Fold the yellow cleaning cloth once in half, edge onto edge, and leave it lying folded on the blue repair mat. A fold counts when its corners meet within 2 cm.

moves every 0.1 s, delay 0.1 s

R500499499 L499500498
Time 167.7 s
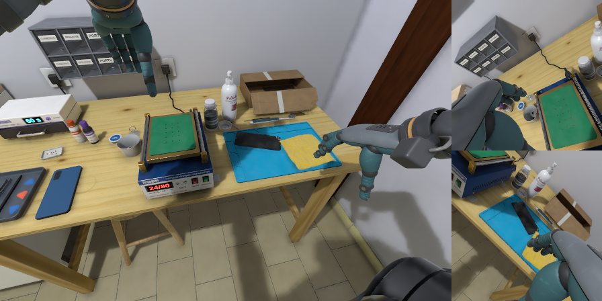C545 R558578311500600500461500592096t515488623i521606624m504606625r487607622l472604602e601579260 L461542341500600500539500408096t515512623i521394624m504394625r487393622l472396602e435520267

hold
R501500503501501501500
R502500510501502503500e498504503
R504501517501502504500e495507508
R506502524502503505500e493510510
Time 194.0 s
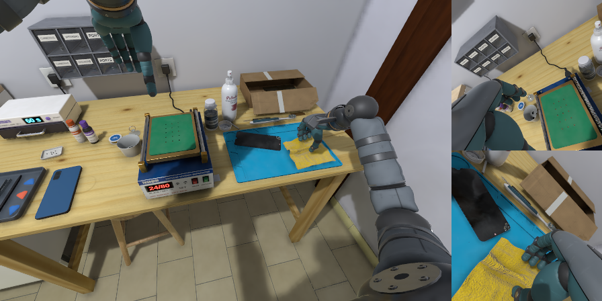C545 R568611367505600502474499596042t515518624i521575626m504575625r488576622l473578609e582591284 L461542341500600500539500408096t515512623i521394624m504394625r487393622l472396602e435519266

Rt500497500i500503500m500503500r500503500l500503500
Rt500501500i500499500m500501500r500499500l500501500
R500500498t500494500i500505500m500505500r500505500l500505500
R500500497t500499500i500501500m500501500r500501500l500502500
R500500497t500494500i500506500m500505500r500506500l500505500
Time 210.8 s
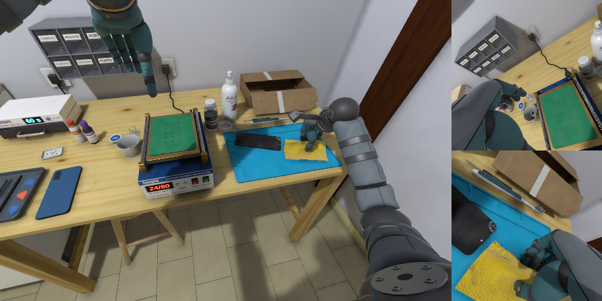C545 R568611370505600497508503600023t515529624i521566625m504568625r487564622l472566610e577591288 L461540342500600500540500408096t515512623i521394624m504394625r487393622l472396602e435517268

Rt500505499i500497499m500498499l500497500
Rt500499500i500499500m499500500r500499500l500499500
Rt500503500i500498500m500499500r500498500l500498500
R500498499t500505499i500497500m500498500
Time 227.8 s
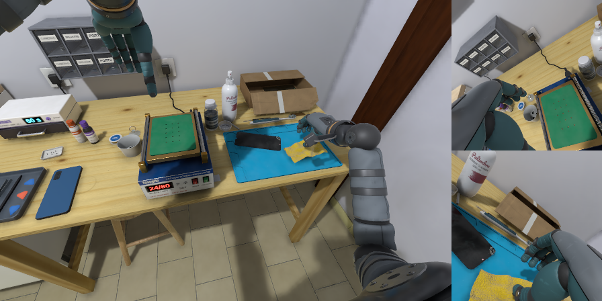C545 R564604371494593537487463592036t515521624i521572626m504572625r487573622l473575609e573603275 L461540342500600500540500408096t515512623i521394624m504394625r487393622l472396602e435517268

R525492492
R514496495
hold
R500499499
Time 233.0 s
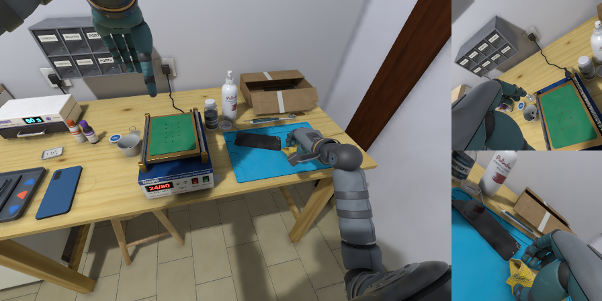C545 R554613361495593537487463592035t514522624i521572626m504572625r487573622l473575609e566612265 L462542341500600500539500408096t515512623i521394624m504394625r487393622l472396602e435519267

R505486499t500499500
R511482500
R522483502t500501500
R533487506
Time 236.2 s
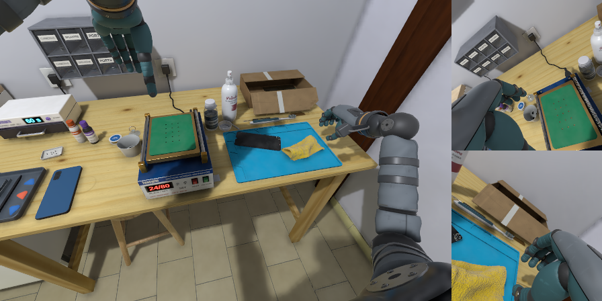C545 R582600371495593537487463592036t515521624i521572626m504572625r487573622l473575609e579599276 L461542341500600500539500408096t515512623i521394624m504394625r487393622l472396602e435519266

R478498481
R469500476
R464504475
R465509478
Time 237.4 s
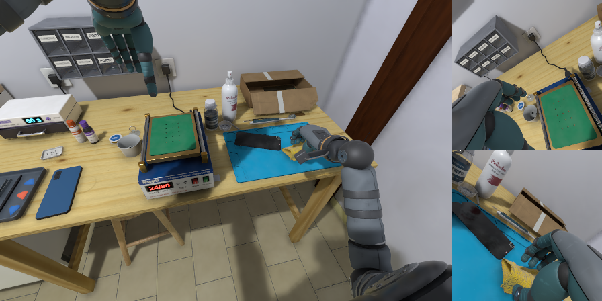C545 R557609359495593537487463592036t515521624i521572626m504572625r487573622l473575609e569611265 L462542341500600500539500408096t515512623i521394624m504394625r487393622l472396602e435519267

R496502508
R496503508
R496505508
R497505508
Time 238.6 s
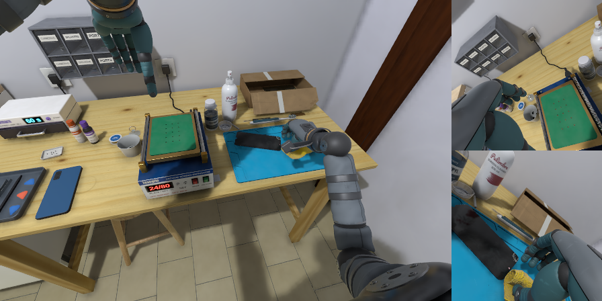C545 R553613371495593537487463592036t515521624i521572626m504572625r487573622l473575609e565609273 L462542341500600500539500408096t515512623i521394624m504394625r487393622l472396602e435519267

R499492500
R500484497
R503476494
R514474491
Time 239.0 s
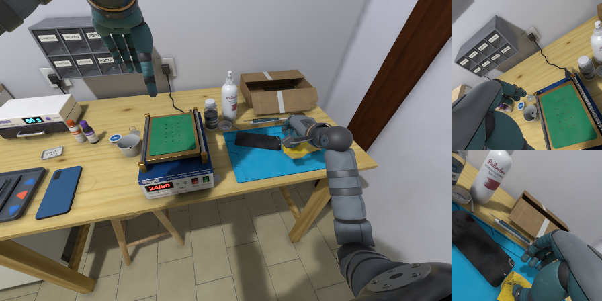C545 R553608371495593537487463592036t515521624i521572626m504572625r487573622l473575609e566608275 L462542341500600500539500408096t515512623i521394624m504394625r487393622l472396602e435519266

R525477488e513493502
R533484487e514494498
R534491489
R521497494
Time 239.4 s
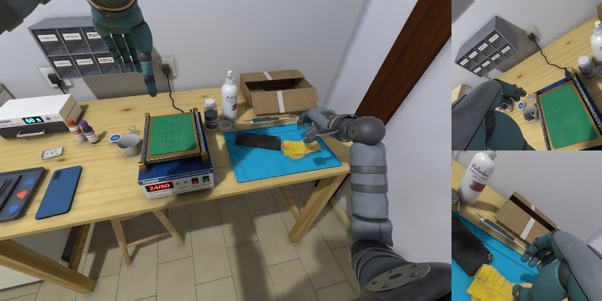C545 R564599367495593537487462592036t515521624i521572626m504572625r487573622l473575609e571605276 L462542341500600500539500408096t515512623i521394624m504394625r487393622l472396602e435519267

hold
R500499499
hold
R501500500
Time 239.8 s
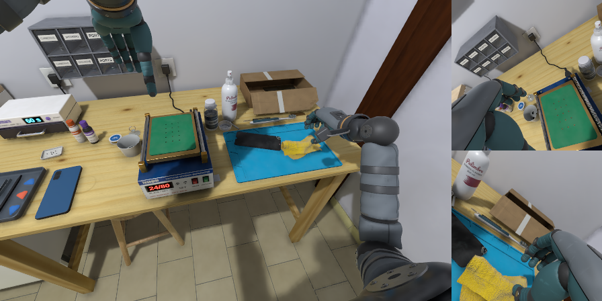C545 R568599366495593537487463592036t515521624i521572626m504572625r487573622l473575609e573604275 L461542341500600500539500408096t515512623i521394624m504394625r487393622l472396602e435519267

R507504507
R514509515
R518515518
R518520516
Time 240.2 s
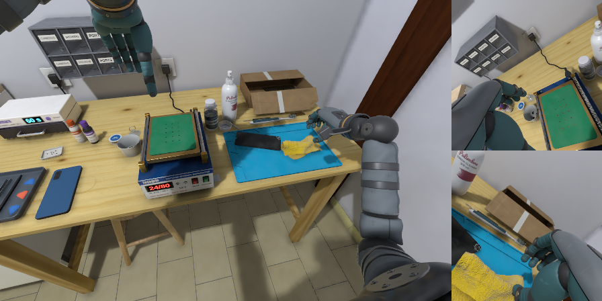C545 R572602371495593537487463592036t515521624i521572626m504572625r487573622l473575609e574603276 L462542341500600500539500408096t515512623i521394624m504394625r487393622l472396602e435519267

R512520511
R506518506
R502513502
R500509500
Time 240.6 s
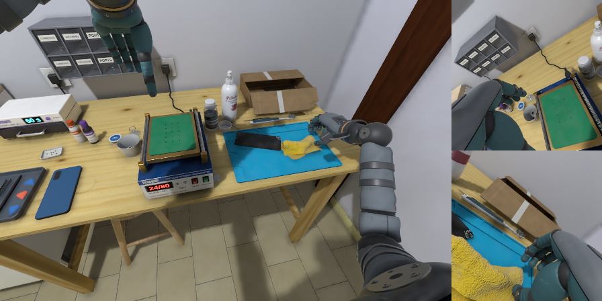C545 R577610375494593537487463592036t515521624i521572626m504572625r487573622l473575609e574603277 L461542341500600500539500408096t515512623i521394624m504394625r487393622l472396602e435519266

R500504503
R501501506
R502499508
R502499509
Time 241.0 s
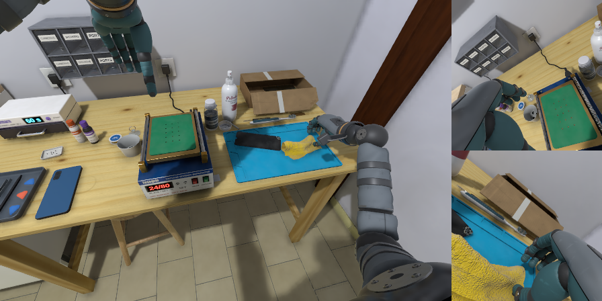C545 R577613378494593537487463592036t515521624i521572626m504572625r487573622l473575609e574603278 L461542341500600500539500408096t515512623i521394624m504394625r487393622l472396602e435519267

R502499509
R501498508
R500496504
R499491500
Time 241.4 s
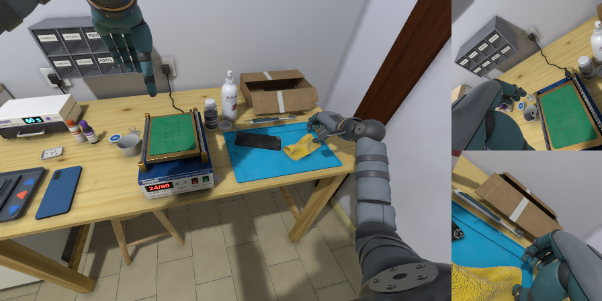C545 R578612382494593537487463592036t515521624i521572626m504572625r487573622l473575609e573600281 L461542341500600500539500408096t515512623i521394624m504394625r487393622l472396602e435519266

R498483495
R497476491
R497475485
R496477480
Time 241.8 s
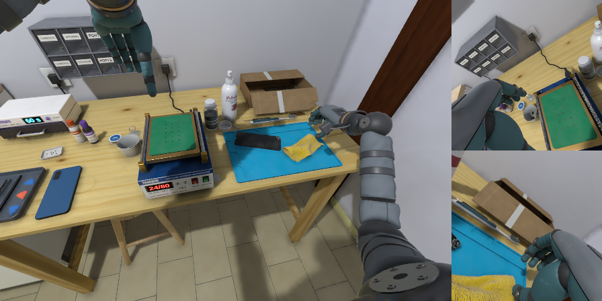C545 R578605379495593537487462592036t515521624i521572626m504572625r487573622l473575609e575599282 L461542341500600500539500408096t515512623i521394624m504394625r487393622l472396602e435519266

R496484477
R497492477
R498497485
hold
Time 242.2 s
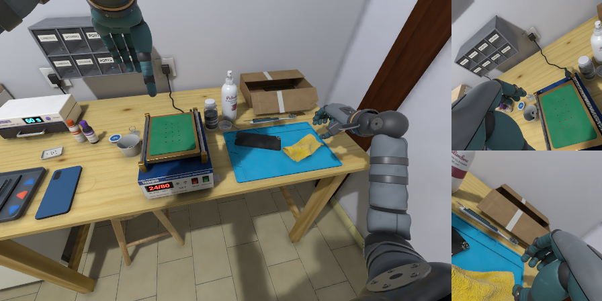C545 R576599371495593537487462592036t515521624i521572626m504572625r487573622l473575609e577601278 L461542341500600500539500408096t515512623i521394624m504394625r487393622l472396602e435519266

hold
hold
hold
hold
R500497497
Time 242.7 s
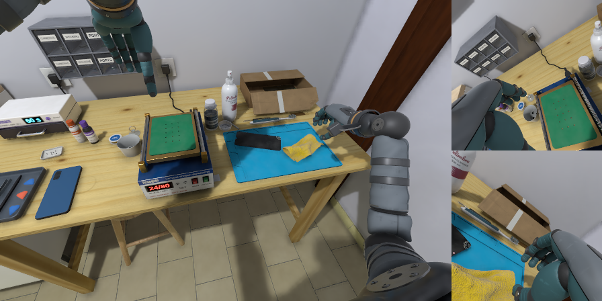C545 R576599370495593537487463592036t515521624i521572626m504572625r487573622l473575609e577601277 L461542341500600500539500408096t515512623i521394624m504394625r487393622l472396602e435519266

R501495494
R502491491
R504487489
R506485488
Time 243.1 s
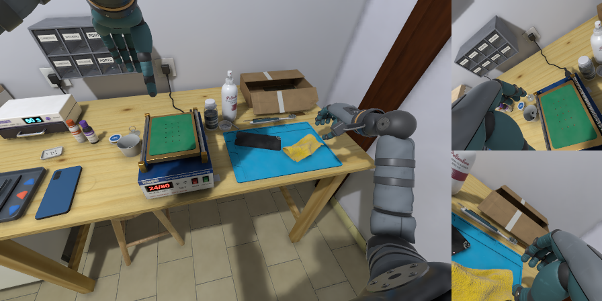C545 R577597368495593537487462592036t515521624i521572626m504572625r487573622l473575609e577601276 L461542341500600500539500408096t515512623i521394624m504394625r487393622l472396602e435519266

R506486488
R505489490
R503492492
R501496495
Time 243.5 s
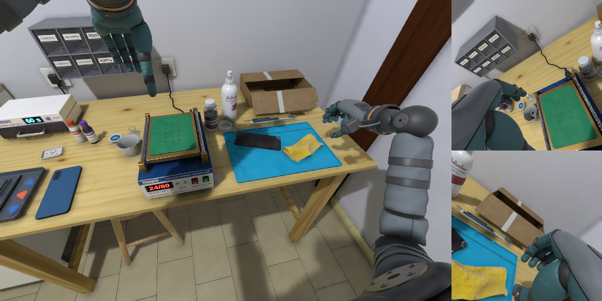C545 R580591364495593537487462592036t515521624i521572626m504572625r487573622l473575609e580599275 L461542341500600500539500408096t515512623i521394624m504394625r487393622l472396602e435519267

hold
hold
hold
hold
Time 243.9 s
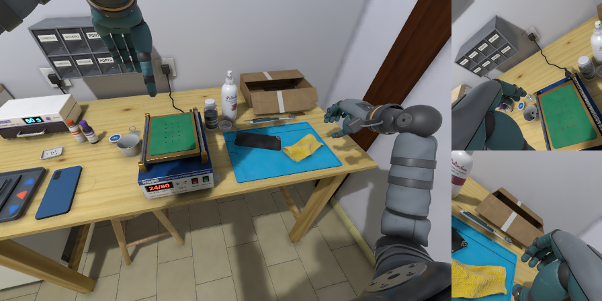C545 R580591363495593537487463592036t515521624i521572626m504572625r487573622l473575609e580599275 L461542341500600500539500408096t515512623i521394624m504394625r487393622l472396602e435519267

hold
hold
hold
hold
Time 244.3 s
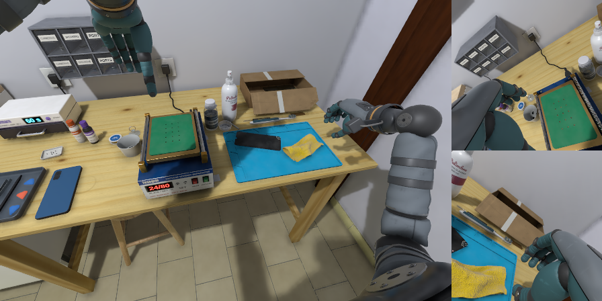C545 R580591363495593537487463592036t515521624i521572626m504572625r487573622l473575609e580599275 L461542341500600500539500408096t515512623i521394624m504394625r487393622l472396602e435519267

done
